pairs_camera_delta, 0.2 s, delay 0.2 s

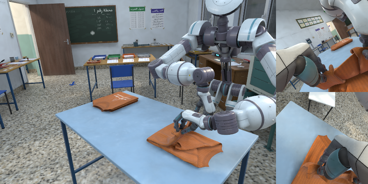R 343 141 1077, -33 67 67, 52 72 -47, 1, tips 20 41 154, 29 63 155, 5 63 154. L 224 190 967, -32 67 67, 67 66 -33, 1, tips 19 -43 154, 32 -61 155, 6 -66 154. Base. Camera 666, -4 -94 -34

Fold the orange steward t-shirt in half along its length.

R: position x=+35 y=+55 z=-16 rotation rx=+2.0 ry=-0.9 rz=+2.2 grip=-1 thumb thumb_x=+3 thumb_y=+23 thumb_z=-8 index index_x=+0 index_y=-12 index_z=-5 middle middle_x=+2 middle_y=-6 middle_z=-3 | L: position x=+34 y=+56 z=-17 rotation rx=+2.2 ry=-0.8 rz=+2.0 grip=-1 thumb thumb_x=+4 thumb_y=-24 thumb_z=-8 index index_x=-3 index_y=+14 index_z=-5 middle middle_x=+1 middle_y=+6 middle_z=-3 | base forward=+0 left=+0 turn_left=+0.0
